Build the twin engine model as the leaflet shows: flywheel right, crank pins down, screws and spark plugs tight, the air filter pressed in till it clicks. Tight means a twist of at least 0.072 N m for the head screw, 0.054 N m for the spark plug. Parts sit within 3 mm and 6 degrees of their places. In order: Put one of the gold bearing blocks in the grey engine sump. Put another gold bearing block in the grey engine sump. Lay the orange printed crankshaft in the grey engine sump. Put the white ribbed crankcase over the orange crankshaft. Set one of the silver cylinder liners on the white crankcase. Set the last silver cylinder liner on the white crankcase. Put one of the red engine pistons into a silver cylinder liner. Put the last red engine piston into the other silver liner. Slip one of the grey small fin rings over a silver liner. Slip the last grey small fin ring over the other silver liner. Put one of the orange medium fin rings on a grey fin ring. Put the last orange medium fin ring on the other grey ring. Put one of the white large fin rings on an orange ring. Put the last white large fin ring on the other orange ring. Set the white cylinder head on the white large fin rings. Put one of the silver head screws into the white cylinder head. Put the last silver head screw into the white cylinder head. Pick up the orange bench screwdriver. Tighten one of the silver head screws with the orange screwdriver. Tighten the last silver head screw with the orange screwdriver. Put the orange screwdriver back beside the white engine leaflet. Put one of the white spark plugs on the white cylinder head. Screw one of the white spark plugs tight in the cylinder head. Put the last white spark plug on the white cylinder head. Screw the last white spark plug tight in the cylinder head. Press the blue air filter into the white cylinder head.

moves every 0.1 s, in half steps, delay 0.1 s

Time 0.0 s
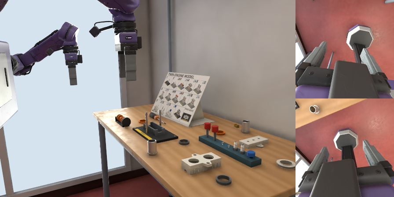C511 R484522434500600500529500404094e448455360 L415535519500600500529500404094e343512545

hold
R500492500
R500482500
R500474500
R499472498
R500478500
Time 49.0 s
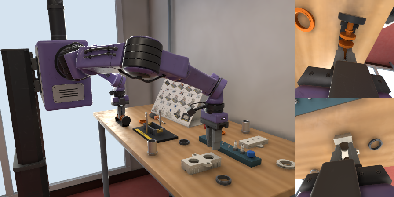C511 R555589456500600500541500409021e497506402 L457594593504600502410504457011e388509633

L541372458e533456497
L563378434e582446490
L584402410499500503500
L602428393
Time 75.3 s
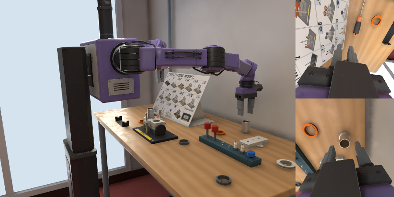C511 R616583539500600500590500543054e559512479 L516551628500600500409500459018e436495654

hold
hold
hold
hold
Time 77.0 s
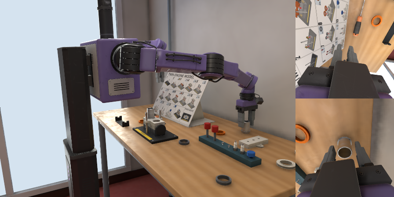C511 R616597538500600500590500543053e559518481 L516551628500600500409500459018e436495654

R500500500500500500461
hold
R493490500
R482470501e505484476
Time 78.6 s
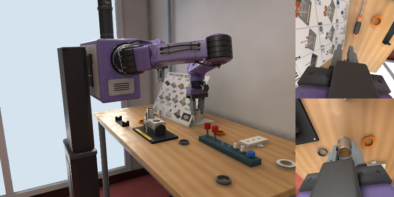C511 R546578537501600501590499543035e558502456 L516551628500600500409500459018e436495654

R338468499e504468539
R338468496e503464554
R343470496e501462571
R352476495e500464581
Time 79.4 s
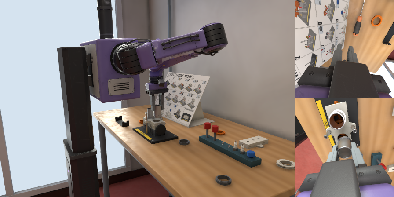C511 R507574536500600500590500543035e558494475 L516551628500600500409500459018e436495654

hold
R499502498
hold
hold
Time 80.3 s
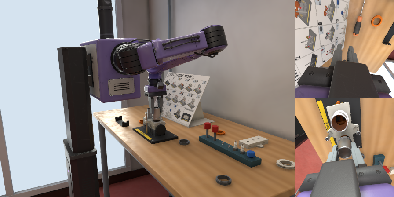C511 R506576536500600499590500543035e558495477 L516551628500600500409500459018e436495654

R501512502
R500512500
R500512500
R499512498
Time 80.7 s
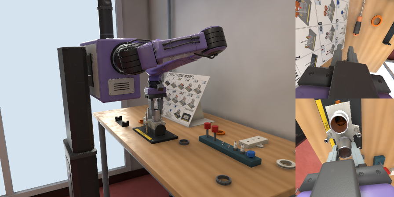C511 R507579536500600499590500544035e559496477 L516551628500600500409500459018e436495654

R500508500
hold
hold
R500500500
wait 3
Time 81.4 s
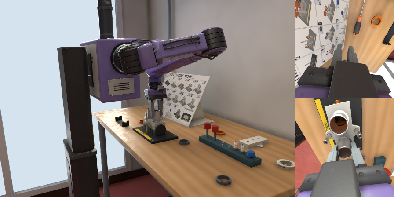C511 R507580536500600499590500544035e559496478 L516551628500600500409500459018e436495654

R500500500500500500513
hold
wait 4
R500498500
R500482500
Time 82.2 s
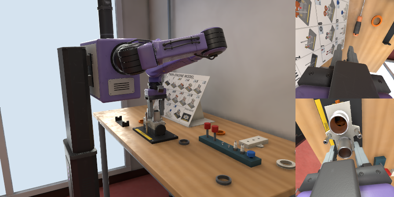C511 R507580536500600499590500544048e559496478 L516551628500600500409500459018e436495654

R502460499
R518428495e493458460
R539406487e490454430
R576426472e490476395
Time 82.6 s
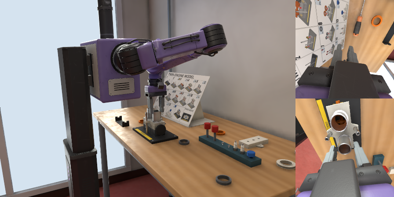C511 R509570536500600499590500544048e558491472 L516551628500600500409500459018e436495654

R609466456e490512370
R632506445
R644526441500500500500
R645532440
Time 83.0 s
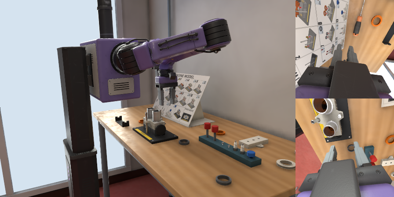C511 R525566529500600500590500544048e555494450 L516551628500600500409500459018e436495654

R644532441
R636532443e471542425
R627530448e475534445
R604524456
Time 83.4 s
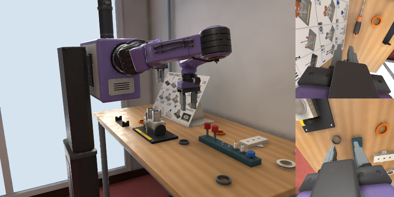C511 R549571520500600500590500544048e550501436 L516551628500600500409500459018e436495654

R578518467
R545510481
R520506491500500500500
hold
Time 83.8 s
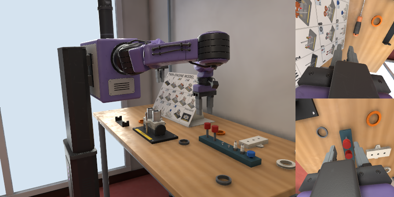C511 R561574515500600500590500544048e548502434 L516551628500600500409500459018e436495654

hold
hold
R503512494500500500497
R506524487
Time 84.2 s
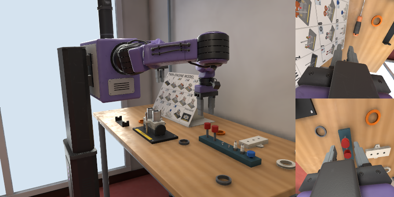C511 R562574514499600500590501544047e548503433 L516551628500600500409500459018e436495654

R507542484
R507552484
R506548490
R503538494499502498500
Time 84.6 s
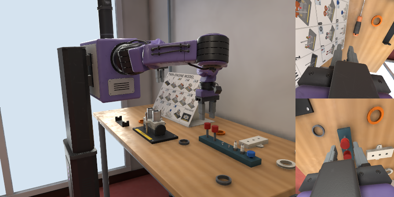C511 R563582512499600500590501544045e548505432 L516551628500600500409500459018e436495654

hold
R498510501
R498502501502500499500
hold
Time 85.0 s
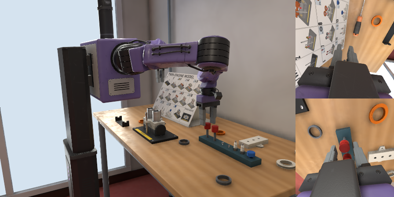C511 R563585512500600499590500543045e548506433 L516551628500600500409500459018e436495654

hold
hold
R500500500500500500460
R500500500500500500460
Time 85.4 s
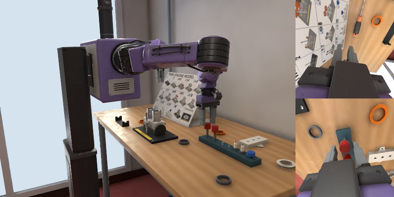C511 R563585512500600500590500543045e548506432 L516551628500600500409500459018e436495654

R500500500500500500463
hold
R500486500
R500460500
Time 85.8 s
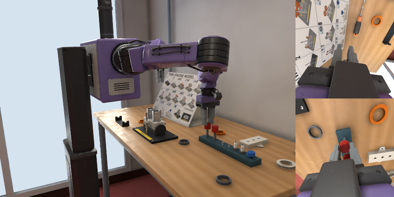C511 R563584512500600500590500543027e548506432 L516551628500600500409500459018e436495654

R482430513e497482499
R449408532e504470511
R415402553e515460530
R393402566e524446553
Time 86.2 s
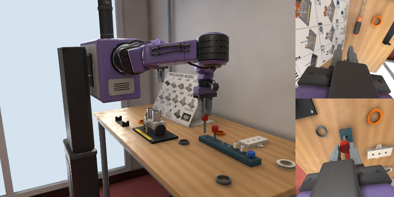C511 R554569517501600501590499543027e548501433 L516551628500600500409500459018e436495654

R382408572e527438572
R377408575e525428585
R377410575e519420597
R377408575e510414605
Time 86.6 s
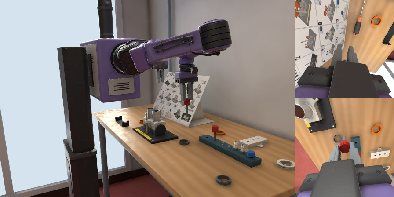C511 R537555528501600500590499543027e552490446 L516551628500600500409500459018e436495654

R376410573e498412609
R374410574e486412612
R374424577e475418618
R370448579e468428629
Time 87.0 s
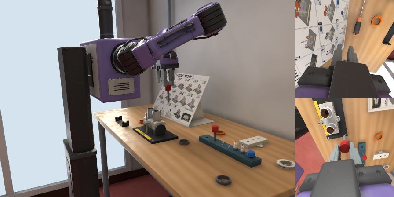C511 R514539542501600500590499543027e551475465 L516551628500600500409500459018e436495654

R383502569e475460625
R413568553e491502613
R447620533e510538589
R476642514e519560570
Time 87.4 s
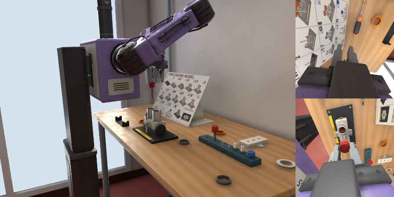C511 R500550551501600499590500543027e548472485 L516551628500600500409500459018e436495654

R490630503e520564551
R497600499e516552532
R497566499e509534520
Re503516510
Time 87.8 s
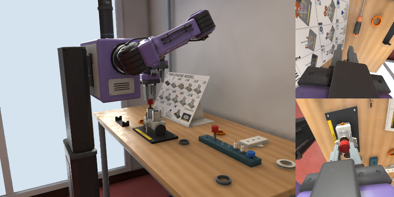C511 R500566551500600500590500543027e551481492 L516551628500600500409500459018e436495654

hold
hold
hold
R502502499
R502506499
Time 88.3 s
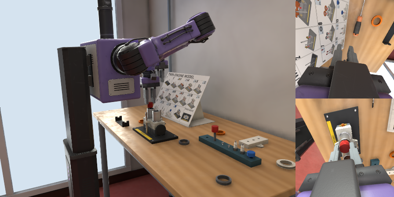C511 R499567551500600500590500543027e551481493 L516551628500600500409500459018e436495654

R501510497
R501512497
R499512498
R500512500
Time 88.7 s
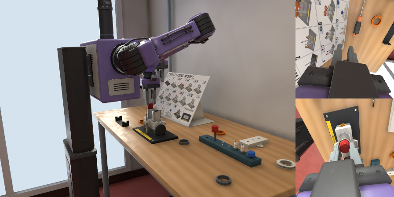C511 R500569551500600500590500543027e551482493 L516551628500600500409500459018e436495654

R500510500
R500510500
R500510500
R500512500
